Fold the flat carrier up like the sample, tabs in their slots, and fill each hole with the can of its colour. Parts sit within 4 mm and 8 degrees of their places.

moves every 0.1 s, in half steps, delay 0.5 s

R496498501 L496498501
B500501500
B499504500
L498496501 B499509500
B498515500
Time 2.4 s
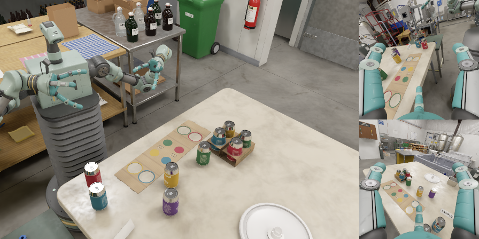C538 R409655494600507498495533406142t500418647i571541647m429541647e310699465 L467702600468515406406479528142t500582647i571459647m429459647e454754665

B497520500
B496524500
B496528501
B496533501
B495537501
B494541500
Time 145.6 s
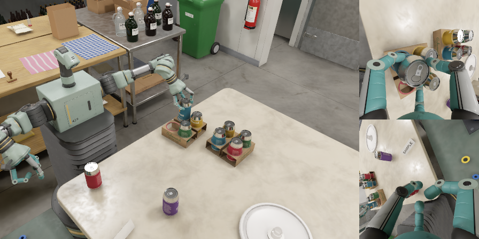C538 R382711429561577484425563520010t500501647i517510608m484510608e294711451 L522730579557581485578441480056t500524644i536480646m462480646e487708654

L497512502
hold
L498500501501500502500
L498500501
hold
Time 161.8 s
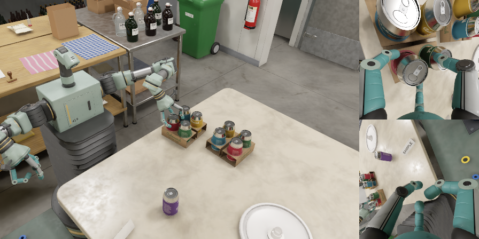C538 R382712429561577484425563520010t500501647i517510608m484510608e294711451 L506742559554583485580444479085t500544646i548473646m454475646e493703635

L437402518t500506500i505497500m495497500
L424396523t500501500i501500500m499500500
L408406528t500509500i507496500m492496500
L398424531t500504500i501499500m499499500
L400448531t500508500i507496500m492496500
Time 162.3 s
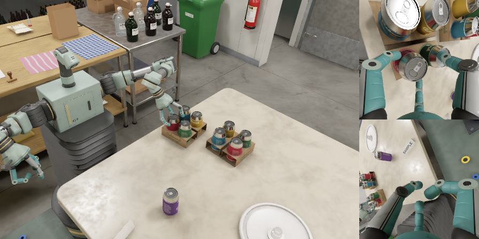C538 R382712429561577484425563520010t500501647i517510608m484510608e294711451 L504738559554583485580444479085t500551647i544475646m456475647e492701634

L416464526t500507500i507496500m493496500
L445478518e483466490
L472488509
hold
L499498503501500502500
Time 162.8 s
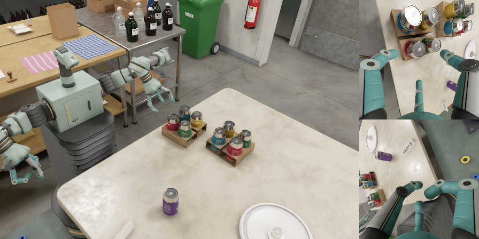C538 R382711429561577484425563520010t500501647i517510608m484510608e294711451 L485717564554582485580443479098t500558647i549472647m451472647e486683632

hold
hold
hold
hold
hold
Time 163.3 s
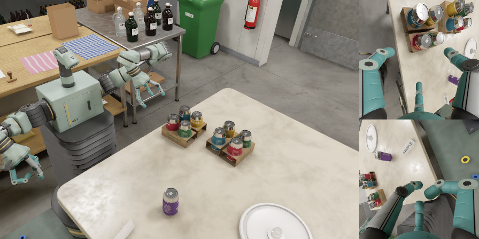C538 R382712429561577484425563520010t500501647i517510608m484510608e294711451 L475713567554583485580444479113t500565647i556468647m444468647e484679631

hold
hold
hold
hold
hold
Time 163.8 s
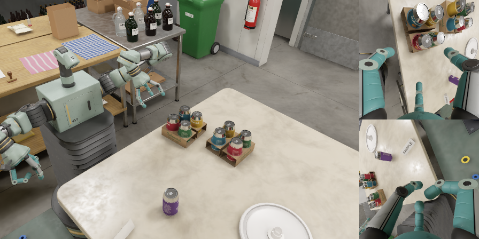C538 R382712429561577484425563520010t500501647i517510608m484510608e294711451 L475713567554583486580444479113t500565647i556468647m444468647e484679631

hold
hold
hold
hold
hold
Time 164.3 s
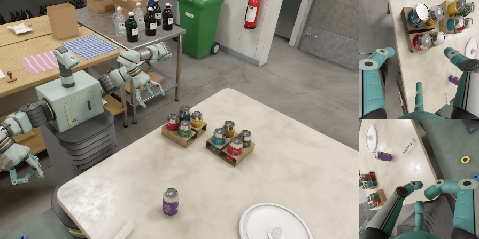C538 R382712429561577484425563520010t500501647i517510608m484510608e294711451 L475713567554583486580444479113t500565647i556468647m444468647e484679631

done
